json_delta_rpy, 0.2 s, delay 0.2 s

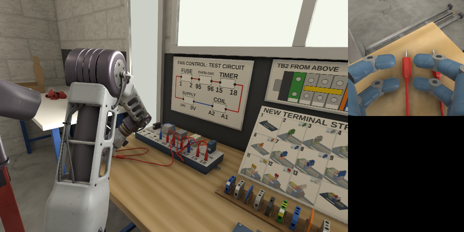R 546 374 820, -63 39 -67, 52 86 1, 22, tips 19 -20 131, 18 18 131, -18 17 131, -18 -17 131. Base. Camera 247 -312 1246, 72 62 -32, 66 -75 5

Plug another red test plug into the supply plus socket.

{"arm": {"position": {"x": -0.3, "y": 0.1, "z": -0.7}, "rotation": {"roll": 0.0, "pitch": -0.2, "yaw": 0.0}, "grip": 0.07, "thumb": {"thumb_x": 0.0, "thumb_y": 2.4, "thumb_z": 0.1}, "index": {"index_x": 0.0, "index_y": -2.9, "index_z": 0.0}, "middle": {"middle_x": 0.0, "middle_y": -2.7, "middle_z": 0.2}, "ring": {"ring_x": 0.0, "ring_y": 1.4, "ring_z": -0.1}}}
